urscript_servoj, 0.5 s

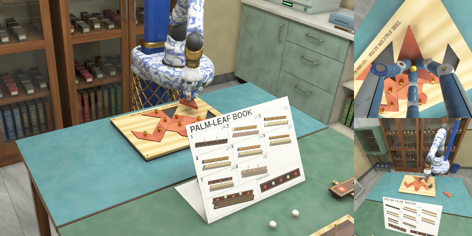R joints 7 21 -19 124 9 39 -49, 389 -145 88, -4 0 -100, 95 30 -4, 8, tips 0 -13 145, 11 7 146, -10 6 145. Torso joints 535. Base. Camera 1627 -1029 849, -72 48 -50, 53 85 4
servoj([0.1199, 0.3646, -0.3268, 2.1629, 0.1614, 0.6767, -0.8583])
rq_move(240)
set_thumb([0.000, -0.013, 0.145])
set_index([0.011, 0.007, 0.146])
set_middle([-0.010, 0.006, 0.145])
set_torso([0.535])
set_base([0.000, 0.000, 0.0000])

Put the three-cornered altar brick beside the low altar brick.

servoj([0.1768, 0.4216, -0.4627, 2.1199, 0.2409, 0.7026, -0.7314])
rq_move(255)
set_thumb([0.000, 0.004, 0.136])
set_index([-0.011, -0.006, 0.130])
set_middle([0.011, -0.005, 0.131])
set_base([0.000, 0.000, 0.0001])
